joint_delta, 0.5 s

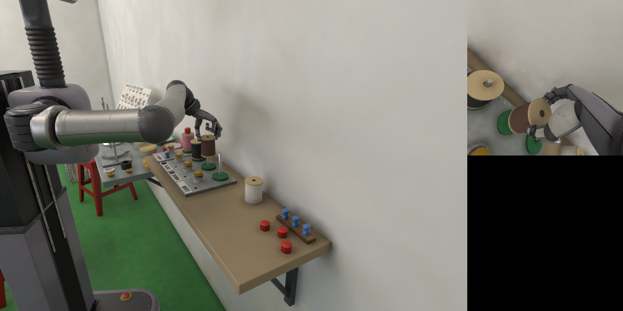R joints 90 9 96 100 -125 -86 71, 467 152 134, 2 -3 -100, 95 31 1, 47, tips 13 10 104, 19 69 105, 5 69 105, -8 36 46. Torso joints 762. Base. Camera 491 -835 462, 7 92 -38, 100 -7 -1

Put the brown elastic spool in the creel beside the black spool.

R471504455505460536526485t501517497i499491499m500491498r500500500 T495
